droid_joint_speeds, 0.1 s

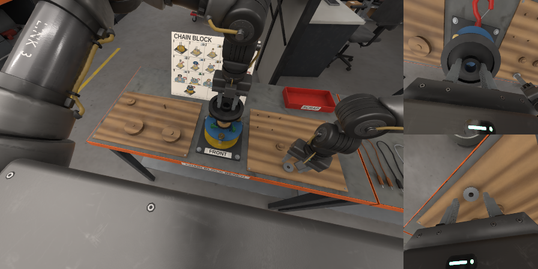R joints 103 45 -127 134 -64 -11 -156, 372 -304 47, 0 0 -100, 50 87 0, 56. L joints 115 -2 -108 94 -70 24 5, 486 -7 202, 1 1 -100, -3 -100 -1, 41. Torso joints 795. Base. Camera 117 11 588, 51 10 -86, 19 -98 0

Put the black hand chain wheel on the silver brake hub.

[-0.01, 0.03, -0.01, 0.00, 0.01, -0.02, -0.03, 0.49, -0.16, -0.07, -0.07, -0.02, 0.06, -0.17, 0.04, 0.74, 0.005, 0.000, 0.000, 0.00]
